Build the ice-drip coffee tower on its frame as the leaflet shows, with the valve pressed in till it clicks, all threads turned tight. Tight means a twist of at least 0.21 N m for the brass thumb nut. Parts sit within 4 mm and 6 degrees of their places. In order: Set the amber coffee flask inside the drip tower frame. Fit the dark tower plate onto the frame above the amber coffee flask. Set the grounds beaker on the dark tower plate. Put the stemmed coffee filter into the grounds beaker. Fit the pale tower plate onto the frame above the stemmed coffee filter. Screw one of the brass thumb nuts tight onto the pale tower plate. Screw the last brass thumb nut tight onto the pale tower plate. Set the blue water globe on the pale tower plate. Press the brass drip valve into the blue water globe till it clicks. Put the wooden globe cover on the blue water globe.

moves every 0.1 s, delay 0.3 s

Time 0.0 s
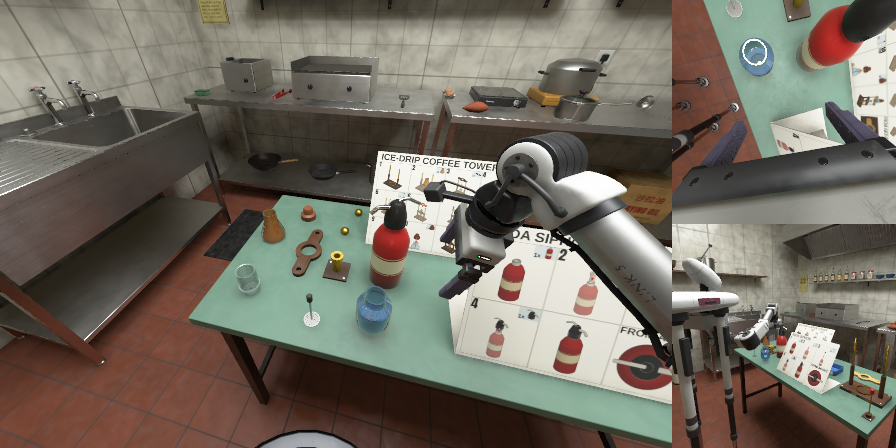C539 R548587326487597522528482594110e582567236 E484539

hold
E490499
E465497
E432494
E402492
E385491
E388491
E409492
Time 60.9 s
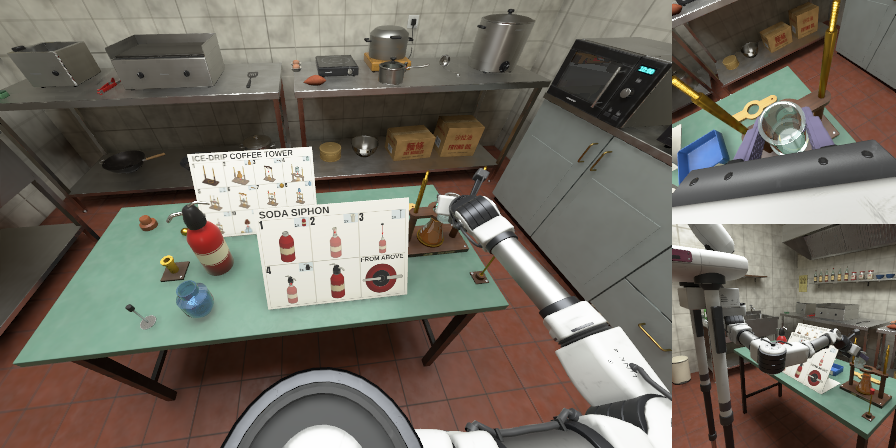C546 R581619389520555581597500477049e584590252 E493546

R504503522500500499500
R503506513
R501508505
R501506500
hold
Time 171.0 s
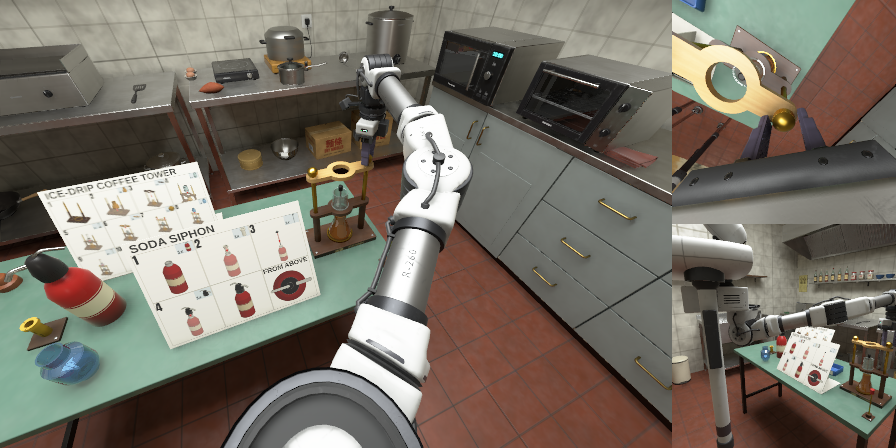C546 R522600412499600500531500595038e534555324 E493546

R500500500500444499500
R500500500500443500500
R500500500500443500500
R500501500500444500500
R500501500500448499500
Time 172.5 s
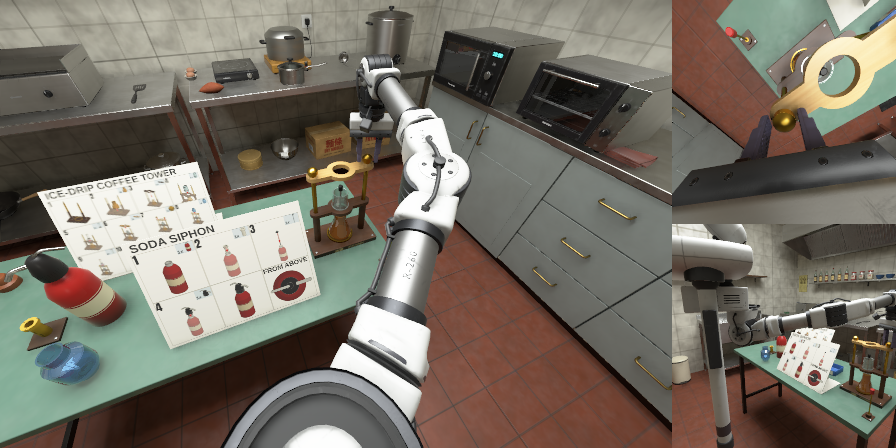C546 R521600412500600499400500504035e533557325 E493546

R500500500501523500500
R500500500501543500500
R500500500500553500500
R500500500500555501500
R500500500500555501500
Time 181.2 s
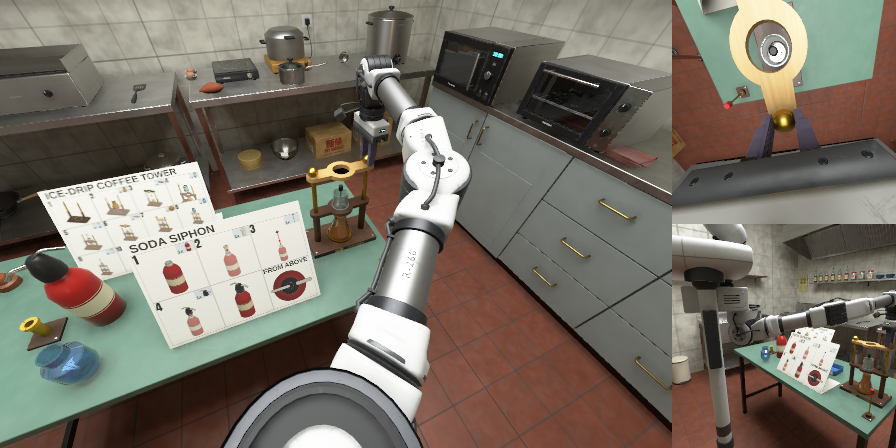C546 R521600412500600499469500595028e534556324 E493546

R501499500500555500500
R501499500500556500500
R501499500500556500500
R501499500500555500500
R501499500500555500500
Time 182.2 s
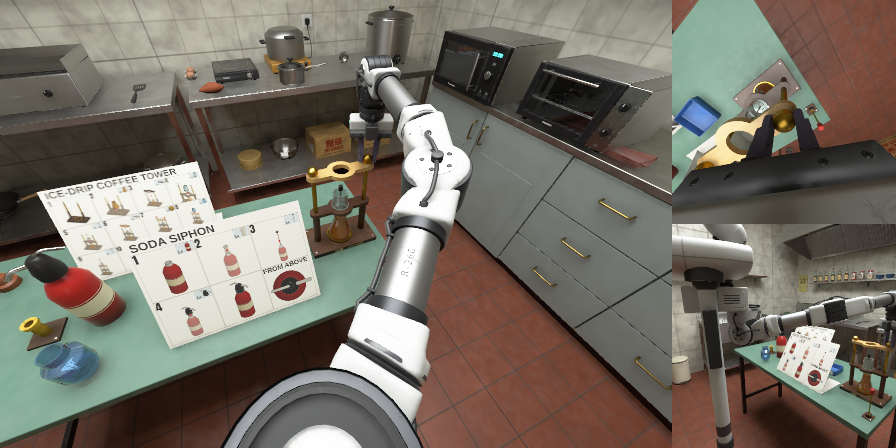C546 R521601412500600500599500487028e533554324 E493546

R500499500500556501500
R500499500500555501500
R500499500501555500500
R500499500501555500500
R501499500501555500500e500493498
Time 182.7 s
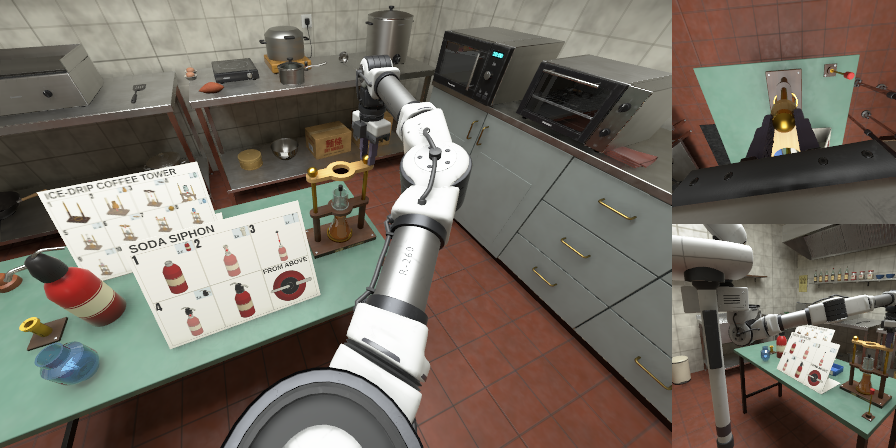C546 R521601412499600499542500409028e533553324 E493546

R501499500501556500500
R500499500501556500500
R500499500501553500510
R500499500501538500500
R501499500501522500500
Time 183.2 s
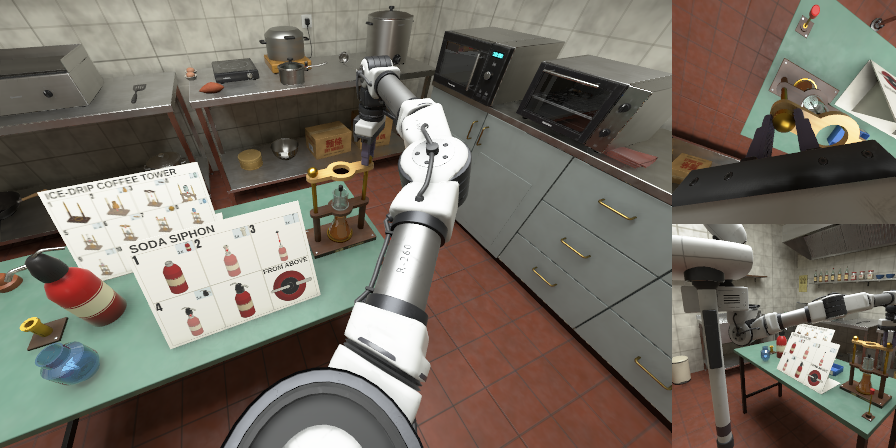C546 R521601412500600499446499416028e533551323 E493546

R501499500500510500500
hold
hold
hold
hold
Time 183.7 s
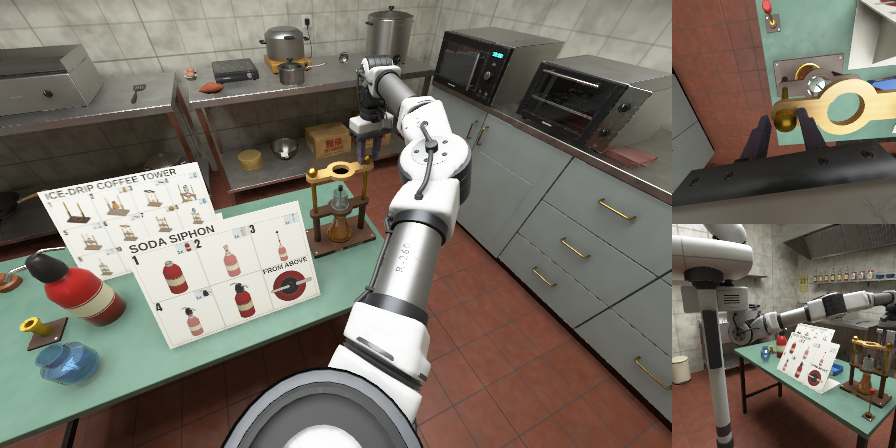C546 R522601412499600499412499452038e532550323 E493546

hold
R500500500500477500500
R500500500500454500500
R500500500500444500500
R499500500500444500500
R499500500500444499500
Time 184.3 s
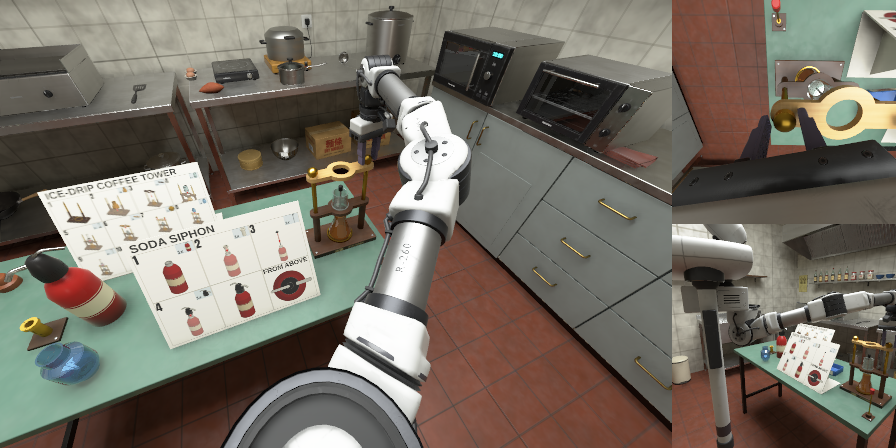C546 R522601412500600500425499434038e532550323 E493546

R500500500500444499500
R500500500500444500500
R500500500500444500500
R500501500500444500500
R500500500500443499500
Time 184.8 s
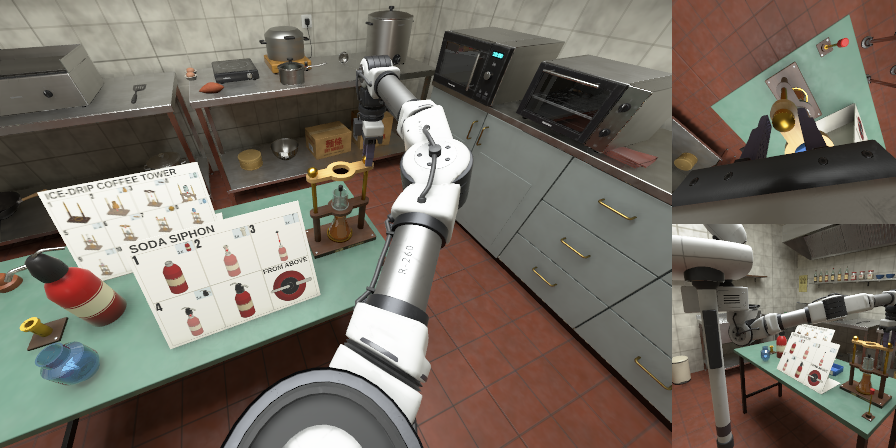C546 R521601412500600500517500401038e533552323 E493546

R500500500500443499500
R500500500500444500500
R501500500500444500500
R501500500500444500500
R500500500500444499500
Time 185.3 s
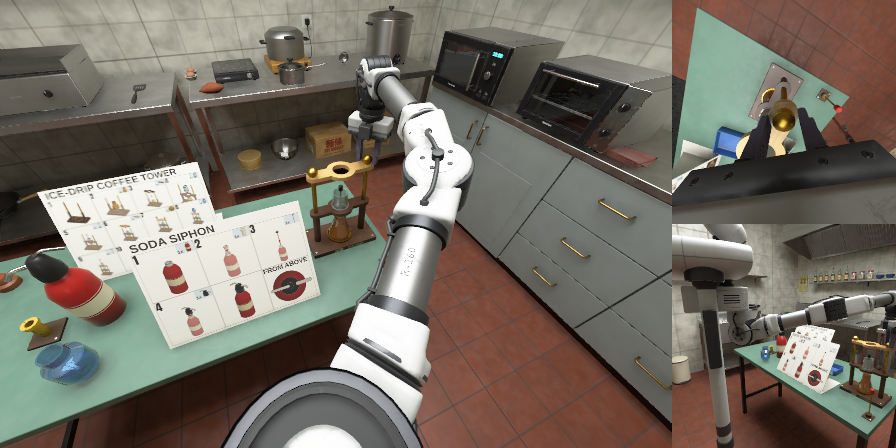C546 R521601412500600500593500464038e534553324 E493546

R500500501500444499500
R500500500500444500500
R500501500499444500500
R500500500500443500500
R499500500500443500500
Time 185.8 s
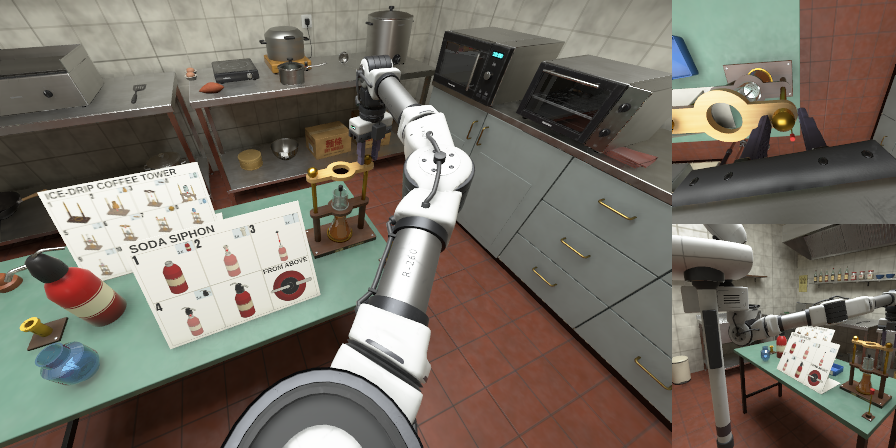C546 R522601412500600500580500560038e534554324 E493546

R500500500500444499500
R500500500500444499500
R500500500500444500500
R500500500500444500500
R500500500500444499500
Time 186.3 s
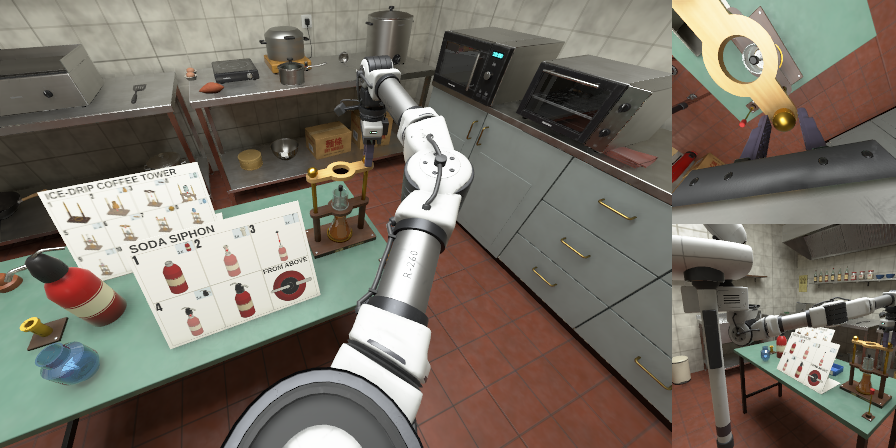C546 R521601412500600500490500600038e534556324 E493546

R500500500500443499500
R500500500499443500500
R500500500499448500500
R500500500500467500500
R500500500500487500500
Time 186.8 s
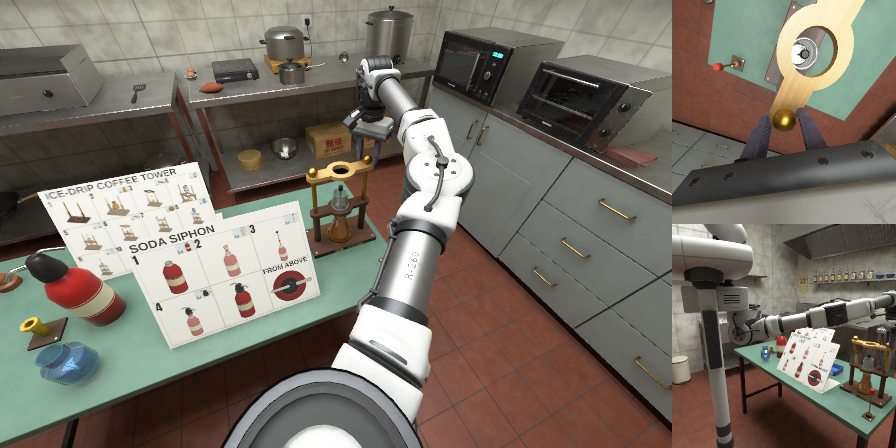C546 R521601412500600500410499543038e535556324 E493546

hold
hold
R500500500500500499462
hold
hold
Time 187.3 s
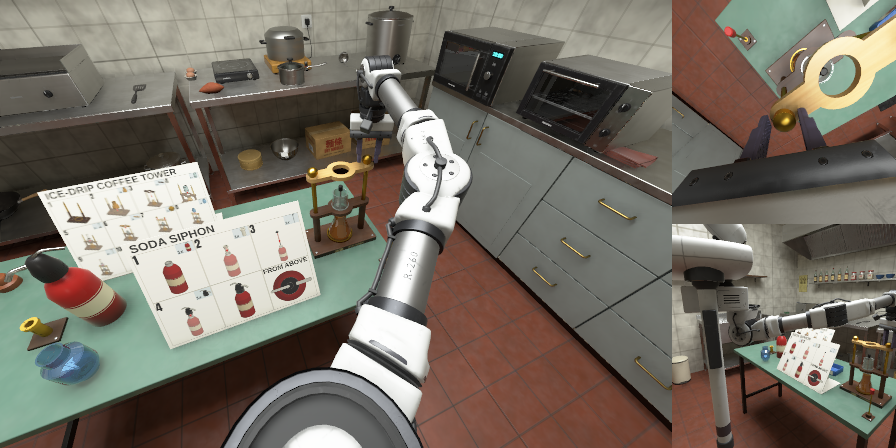C546 R521601412499600500400499504038e534557325 E493546

hold
hold
hold
R500500500500504500500
R500500500500523500500
R500500500500543501500
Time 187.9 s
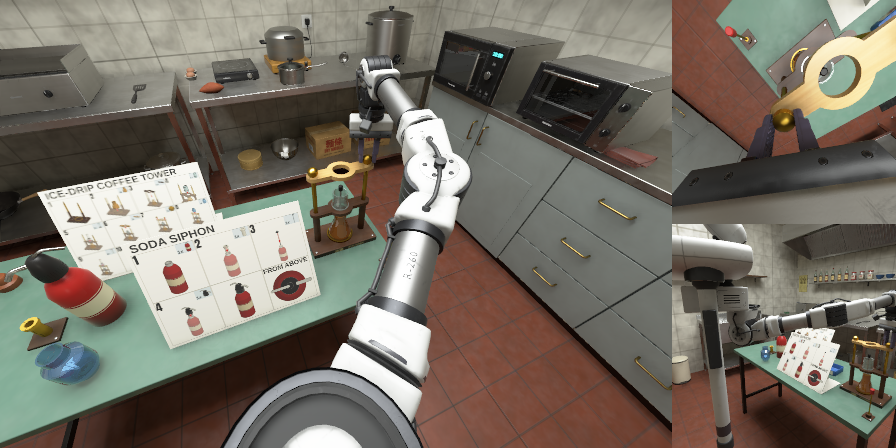C546 R521601412500600500400500504028e534557325 E493546

R500500500501553501500
R500500500501555501500
R500500500500555501500
R500500500500555501500
R500500500501556500500
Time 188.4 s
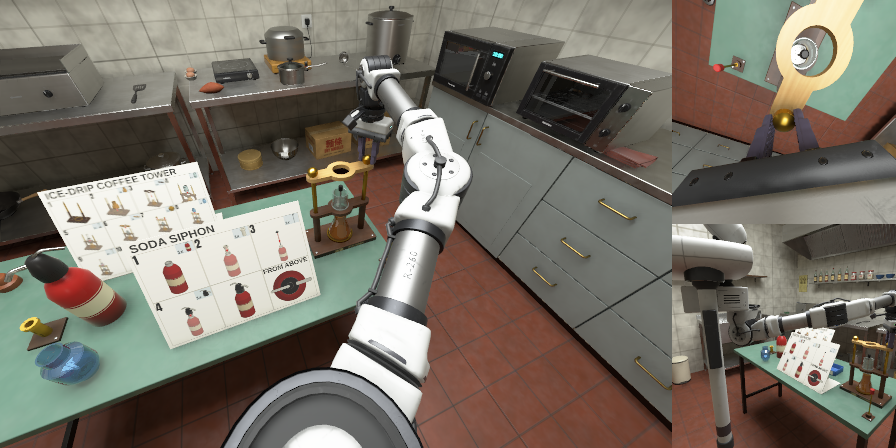C546 R521601412500600500421500561028e534556324 E493546

R501500500501556500500
R501500500501555501500
R501500500501555501500
R500500500501556500500
R501500500500556500500
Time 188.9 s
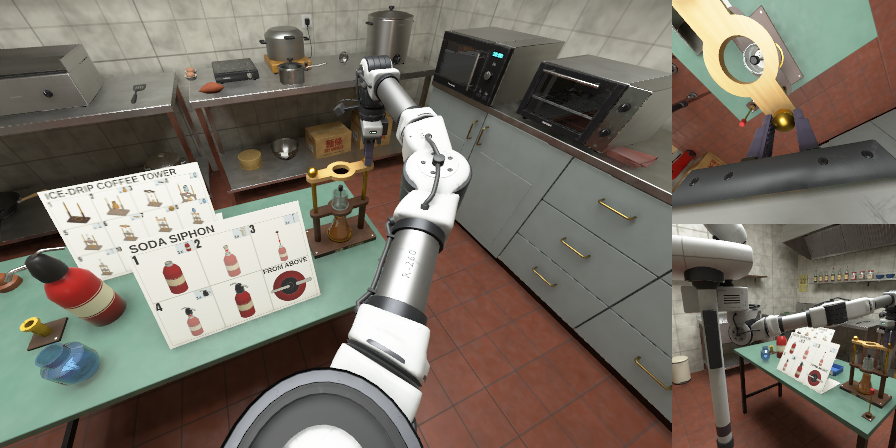C546 R521601412500600499509501600028e534556324 E493546

R501500500500555500500
R501500500500555500500
R501500500500556500500
R500500500500556500500
R500500500500555500500
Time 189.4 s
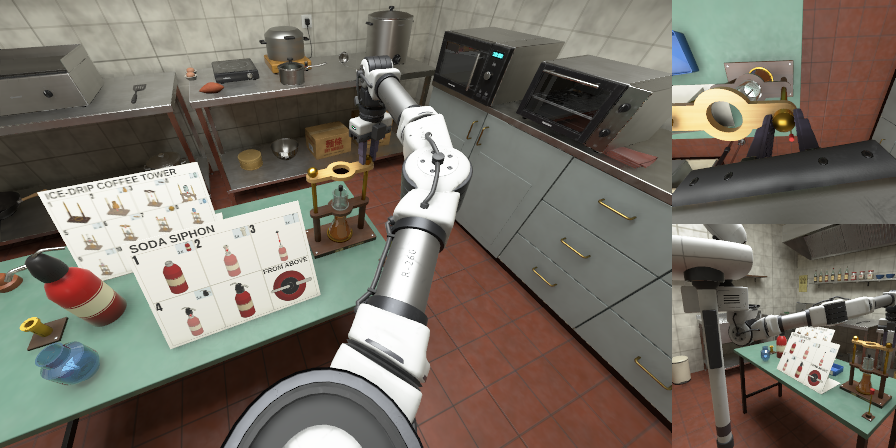C546 R521601412499600500589501546028e534555324 E493546

R501500500500555500500
R501500500501556500500
R501500500501556500500
R500500500500555501500
R500500500500555501500
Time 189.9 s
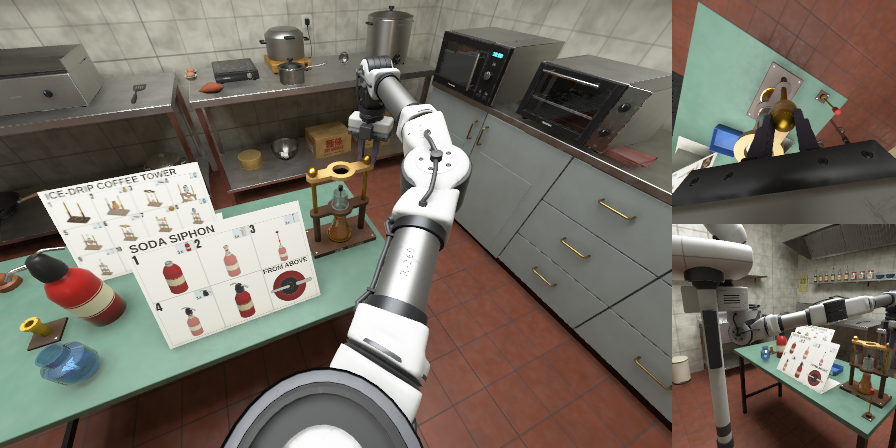C546 R521601412500600499586500449028e533554324 E493546

R500500500501555500500
R501500500501556500500
R501500500501556501500
R501500500501555501500
R501500500501555500500
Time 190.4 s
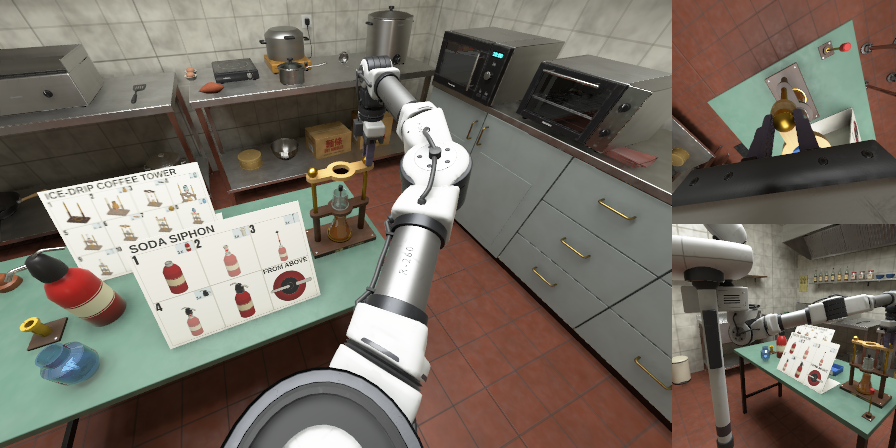C546 R521601412500600500503500400028e533552324 E493546

R501499500500553500510e497493499
R501499500500539500500
R501499500500523500500
R501499500500510500500
hold
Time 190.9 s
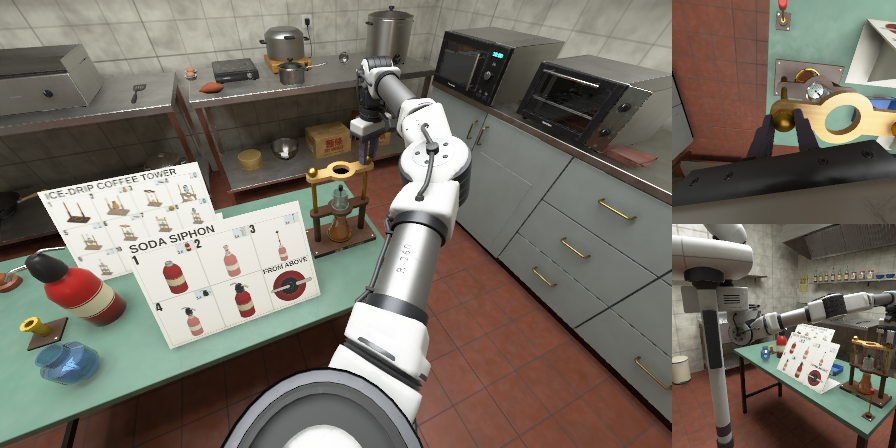C546 R521601412499600500419499441028e533550323 E493546

hold
hold
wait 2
R500501500500477500500
R499501500500455500500
R500500500500445499500
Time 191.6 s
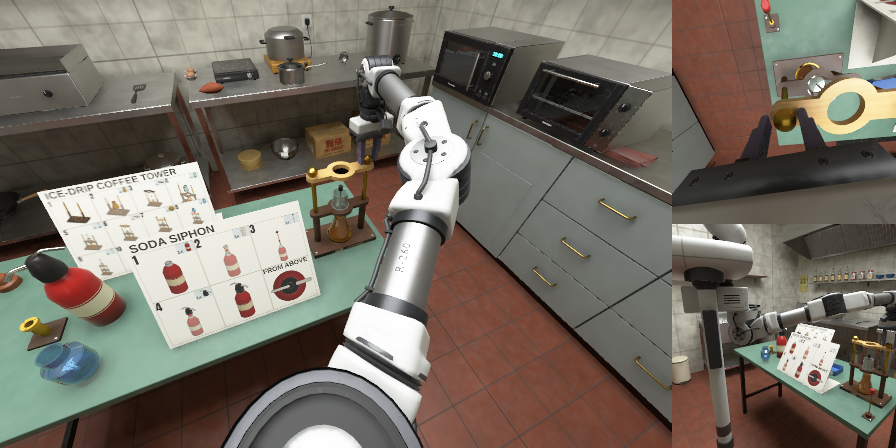C546 R522601412499600500412499452038e532550323 E493546

R500500500500445499500
R500500500500444500500
R500500500500444500500
R500500500500444500500
R500500500500445499500
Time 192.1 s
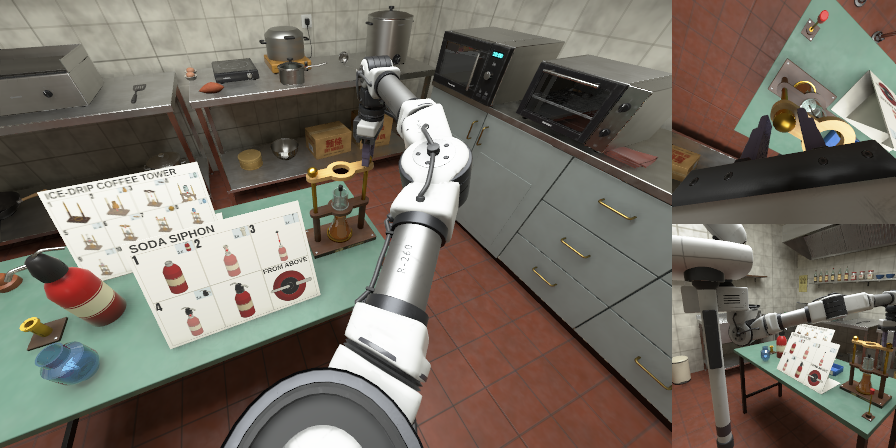C546 R521601412500600500475500403038e533551323 E493546

R500500500500445499500
R500500500500444500500
R500500500500444500500
R500500500500445500500
R500500500500445499500
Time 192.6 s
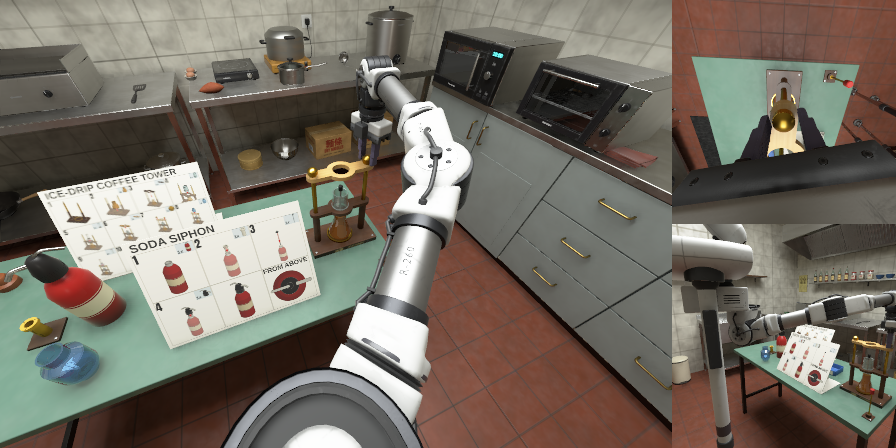C546 R521601412500600500569500427038e533552324 E493546

R500500500500444499500
R500500500500444500500
R500500500500444500500
R500500500500445500500
R500501500500445499500
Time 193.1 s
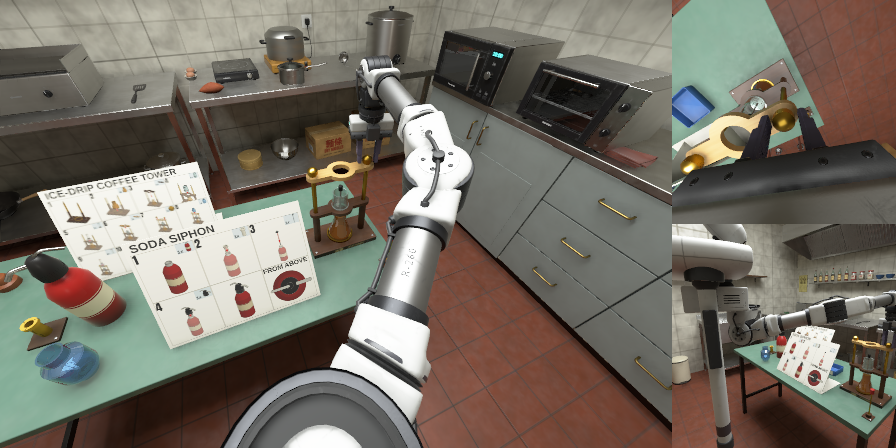C546 R521601412500600500598500520038e534554324 E493546

R500501500500444499500
R500500500499444500500
R500499500499444500500
R500500500500444500500
R500500500500445500500
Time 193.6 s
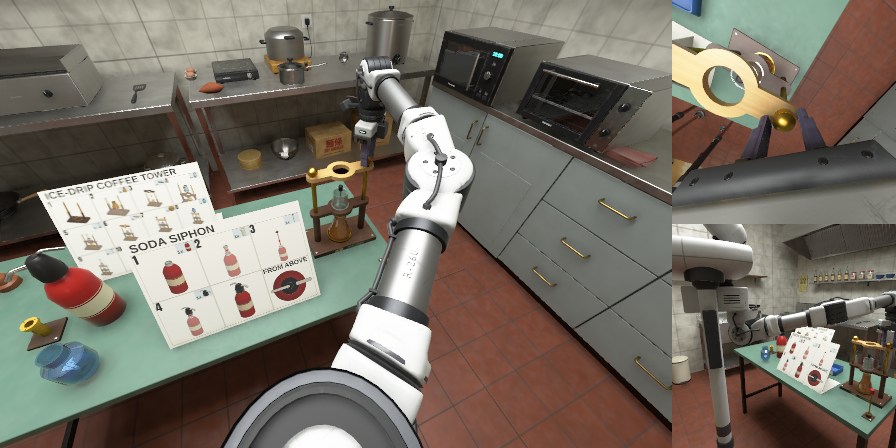C546 R521601412500600500535500594038e534555324 E493546

R500500500500445500500
R500500500500444499500
R500501500500444499500
R500500500500444500500
R500500500500448500500
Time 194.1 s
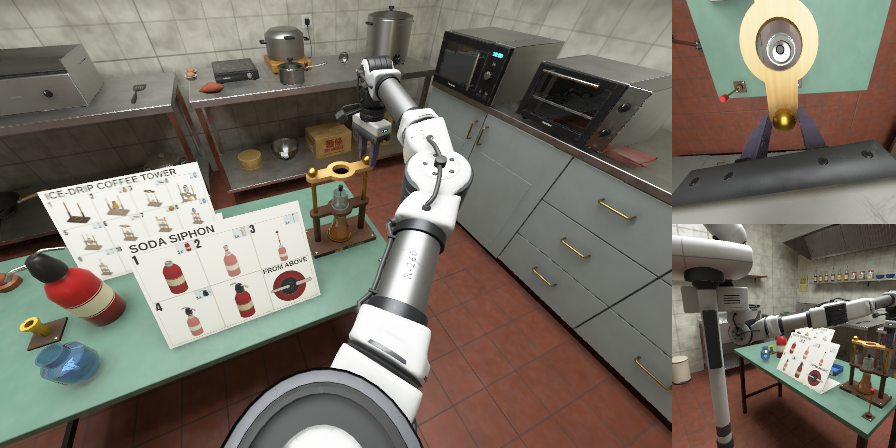C546 R521601412499600500439500580038e534556324 E493546

R500500500500467500500
hold
hold
hold
R500500500500500499462
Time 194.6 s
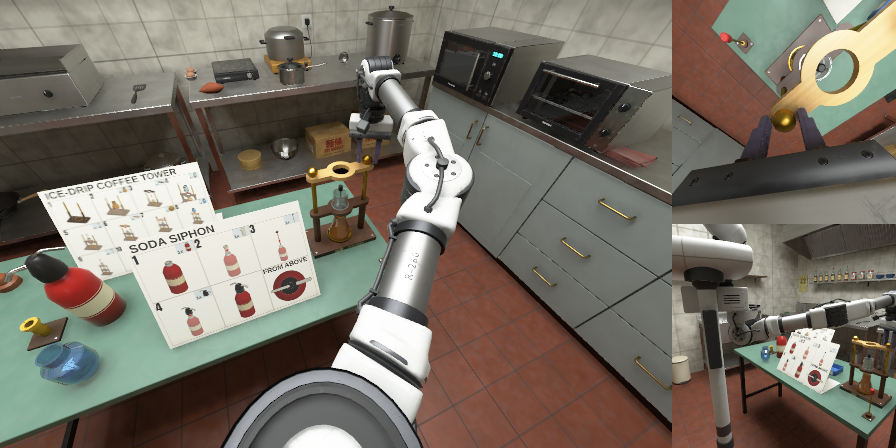C546 R521601412499600500401499512038e534557324 E493546

hold
R500500500500500500500
hold
hold
hold
hold
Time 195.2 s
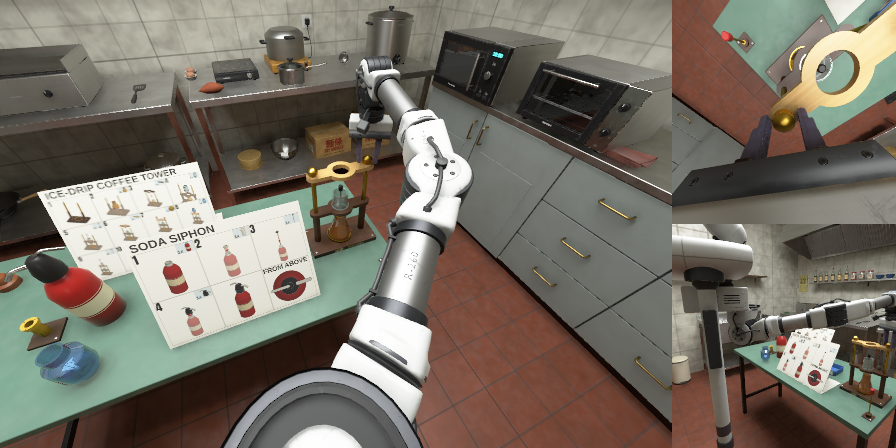C546 R521601412500600500401500512034e534557324 E493546

hold
R500500500500511500500
R500500500500530500500
R500500500500544500500
R500500500500550501500
R500500500500550501500
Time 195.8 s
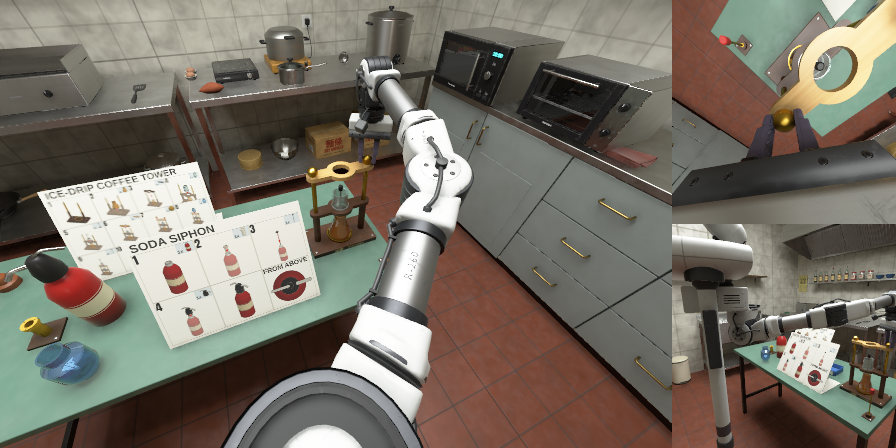C546 R521601412500600500403500523028e534557324 E493546

R500500500500550501500
R500500500501550500500
R501500500501550500500
R501500500501550500500
R501500500501551501500
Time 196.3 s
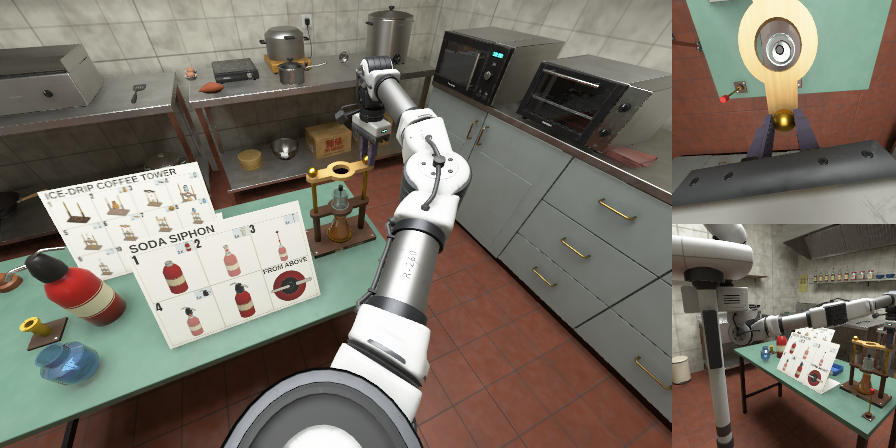C546 R521601412500600499457500590028e534556324 E493546

R501500500501551501500
R501500500501550500500
R501500500500546500500
R501500500500539500500
R501500500500534500500
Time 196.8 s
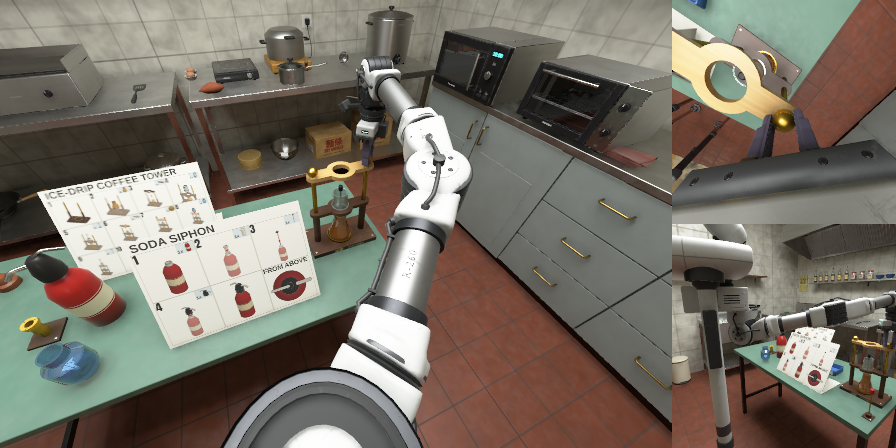C546 R521601412499600500545501589028e534556324 E493546

R501500500500532500500
R501499500500532500500
R501499500500532500500
R501499500500532500500
R500500500500533500500
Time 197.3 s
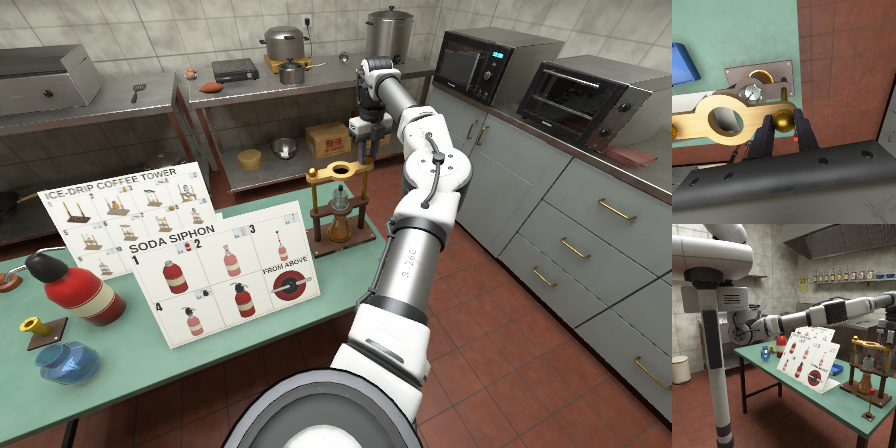C546 R521601412499600500591501542028e534555324 E493546

R501500500500526500500
R501500500500514500500
hold
hold
R500500500500501500513
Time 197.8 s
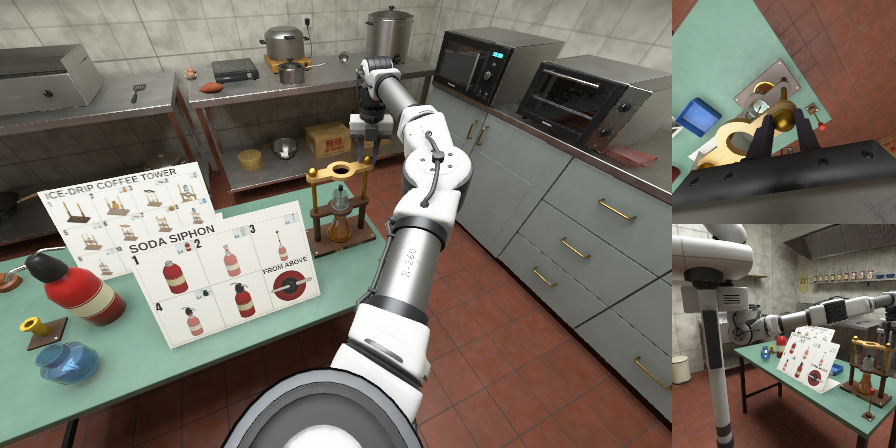C546 R521601412499600500600501493029e534554324 E493546

hold
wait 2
R500500500
hold
R500498500
R500492500
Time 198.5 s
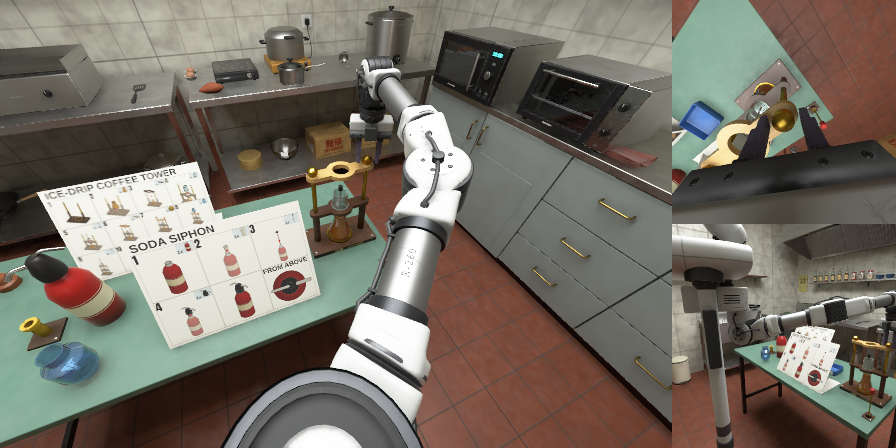C546 R521601412499600500600501491042e534554324 E493546

R500485500
R499479500
R498477499501499500540
R492480495501498500540
R484484489502496500540
R472487481504493500540
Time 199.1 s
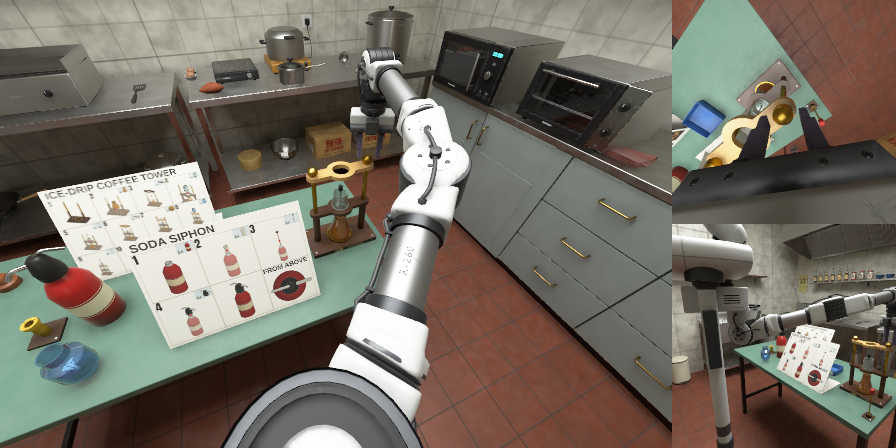C546 R522596412499600500600501491042e532552324 E493546

R463489474506490501540
R457490470506489502540
R454490468506488502539
R452490468506488501500e514493487
R452489468506488501500e511500492
